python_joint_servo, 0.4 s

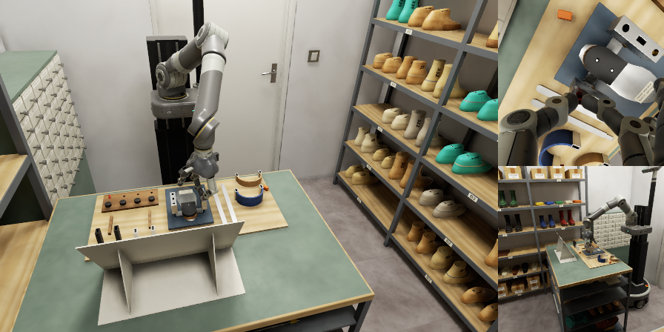R joints -32 52 -41 86 16 69 113, 666 46 132, -6 -3 -100, -87 -50 7, 3, tips 0 -16 175, 30 102 174, 0 10 178, -30 102 174. Torso joints 863. Base. Camera 1594 -71 858, -80 25 -55, 27 96 4
arm.servo_j([-0.551, 0.915, -0.707, 1.497, 0.274, 1.207, 1.979])
arm.gripper.move(0.003)
arm.move_thumb(0.000, -0.016, 0.175)
arm.move_index(0.030, 0.102, 0.174)
arm.move_middle(0.000, 0.010, 0.178)
arm.move_ring(-0.030, 0.102, 0.174)
torso.move(0.863)
base.move(0.000, 0.000, 0.000)

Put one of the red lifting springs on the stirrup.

arm.servo_j([-0.548, 0.926, -0.702, 1.498, 0.285, 1.193, 1.981])
arm.gripper.move(0.000)
arm.move_thumb(0.000, -0.008, 0.172)
arm.move_index(0.030, 0.101, 0.174)
arm.move_middle(0.000, -0.001, 0.172)
arm.move_ring(-0.030, 0.108, 0.170)
